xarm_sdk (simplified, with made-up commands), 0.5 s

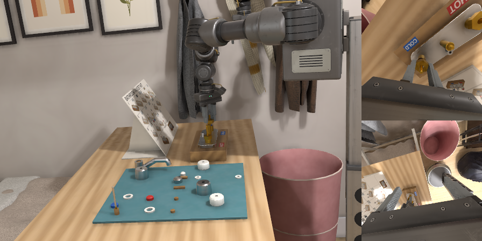R 380 -400 410, -1 0 -100, -97 -24 0, 110. L 486 -93 111, 0 0 -100, 62 79 0, 30. Base. Camera -57 1492 575, 38 -89 -26, -92 -37 -10
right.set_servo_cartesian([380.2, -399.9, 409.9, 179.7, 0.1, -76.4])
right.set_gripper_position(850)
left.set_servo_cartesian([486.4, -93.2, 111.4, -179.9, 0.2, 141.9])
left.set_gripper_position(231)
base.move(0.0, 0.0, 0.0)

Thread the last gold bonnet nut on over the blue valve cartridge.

right.set_servo_cartesian([380.2, -399.8, 410.0, 179.7, 0.1, -76.4])
left.set_servo_cartesian([486.1, -92.9, 97.6, -179.9, 0.2, 141.9])
left.set_gripper_position(169)
base.move(0.2, 0.0, 0.0)
